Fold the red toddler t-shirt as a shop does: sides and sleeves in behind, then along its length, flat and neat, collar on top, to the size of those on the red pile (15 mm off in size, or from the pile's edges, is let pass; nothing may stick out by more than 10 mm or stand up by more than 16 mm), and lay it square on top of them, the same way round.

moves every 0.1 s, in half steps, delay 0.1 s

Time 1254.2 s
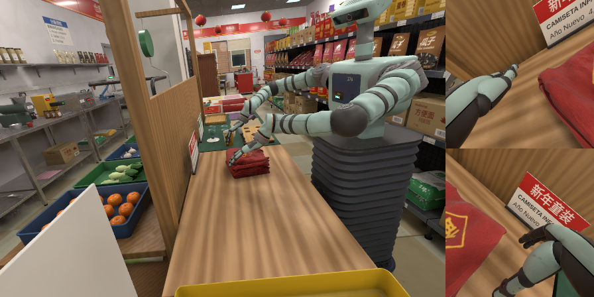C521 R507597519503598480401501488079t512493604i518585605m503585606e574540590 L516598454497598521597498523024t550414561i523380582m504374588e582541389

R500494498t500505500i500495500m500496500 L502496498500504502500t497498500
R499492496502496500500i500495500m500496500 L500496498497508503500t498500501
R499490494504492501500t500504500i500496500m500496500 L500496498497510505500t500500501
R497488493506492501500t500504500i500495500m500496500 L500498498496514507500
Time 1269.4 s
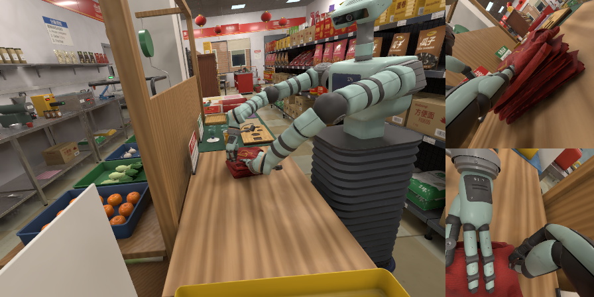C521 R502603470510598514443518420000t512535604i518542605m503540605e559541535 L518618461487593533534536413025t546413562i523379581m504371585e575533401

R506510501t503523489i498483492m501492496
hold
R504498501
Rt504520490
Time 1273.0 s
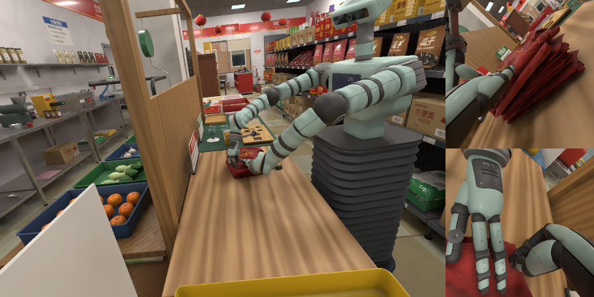C521 R503608470510598514443517420000t511538603i518540605m503539604e560544535 L518618461487593533534536413025t546413562i523379581m504371585e575534401

hold
R503498503
hold
R503498503
R504500501
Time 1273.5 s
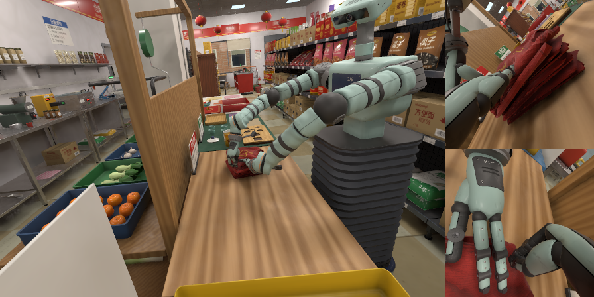C521 R503608470510598514443517420000t511538603i518540605m503539604e560544535 L518618461487593533534536413025t546413562i523379581m504371585e575534401

hold
hold
R503498503
hold
R503498503
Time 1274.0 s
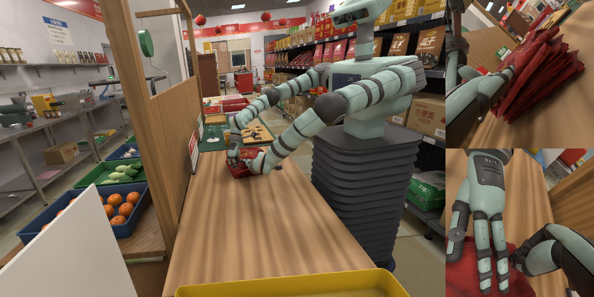C521 R503609470510598514443517420000t511538603i518540605m503539604e560544535 L518618461487593533534536413025t546413562i523379581m504371585e575534401

R503498503
R503498503
R503498503
hold
R504500501
hold
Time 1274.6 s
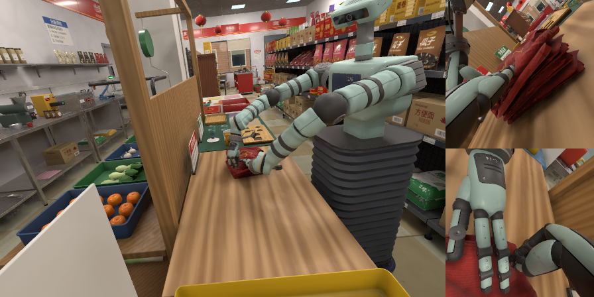C521 R503609471510598514443517420000t511538603i518540605m503539604e561545535 L518618461487593533534536413025t546413562i523379581m504371585e575534401

R503498503
R503498503
hold
R503500503
hold
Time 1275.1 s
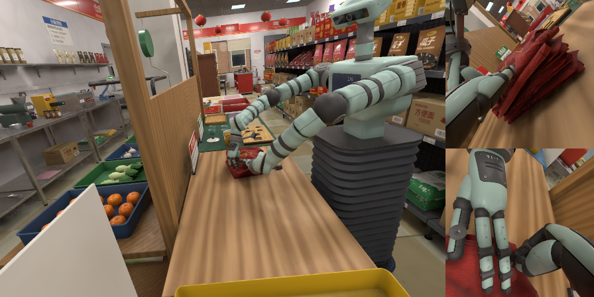C521 R503610471510598514443517420000t511538603i518540605m503539604e561545535 L518618461487593533534536413025t546413562i523379581m504371585e575534401

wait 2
R504498501
R505500503
hold
L505498503500498502500
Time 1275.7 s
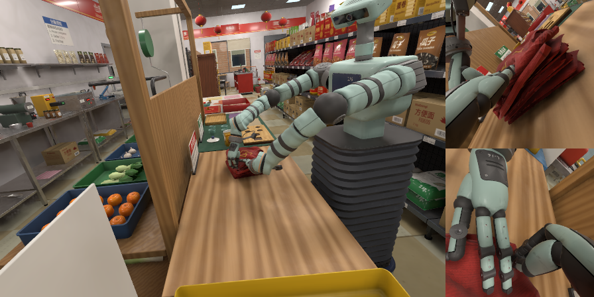C521 R503611471510598514443517420000t511538603i518540605m503539604e561545535 L518618461487593533534536413025t546413562i523379581m504371585e575534401

L509498504
L514498503
L518498502
L521498505
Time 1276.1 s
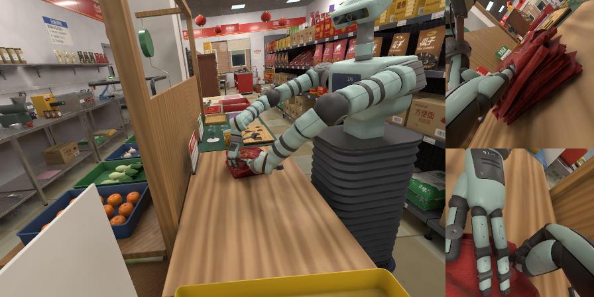C521 R503611471510598514443517420000t511538603i518540605m503539604e561545535 L520618461486593533534536413025t546413562i523379581m504371585e576534399

L521498505
L521500505
L521500505
L521498505
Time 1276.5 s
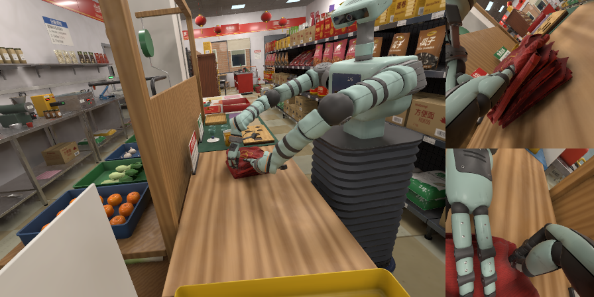C521 R503611471510598514443517420000t511538603i518540605m503539604e561545535 L524618462486593533534536413025t546413562i523379581m504371585e577534396

L521496505
L523496505
L523498505
L521498505
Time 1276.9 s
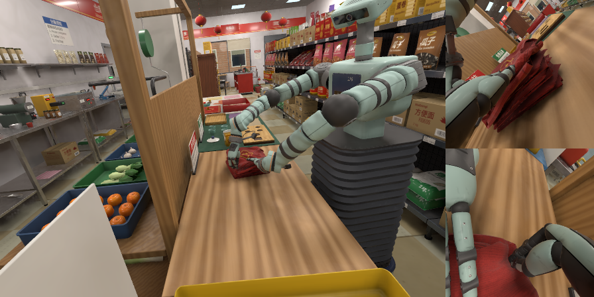C521 R503611471510598514443517420000t511538603i518540605m503539604e561545535 L528618463486593533535536413025t546413562i523379581m504371585e579534393

L521498505
L521498505
L521498505
L521496505
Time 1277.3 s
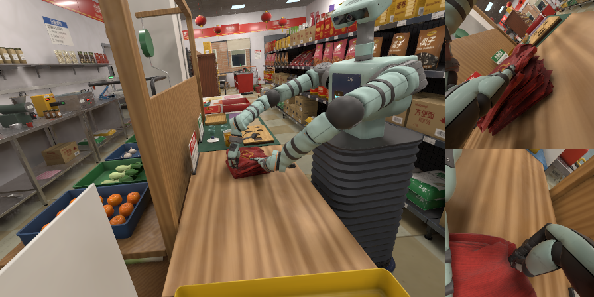C521 R503611471510598514443517420000t511538603i518540605m503539604e561545535 L532619464486593533535536413025t546413562i522379581m504371585e581536390

L521498505
L521498505
L523498505
L521496507
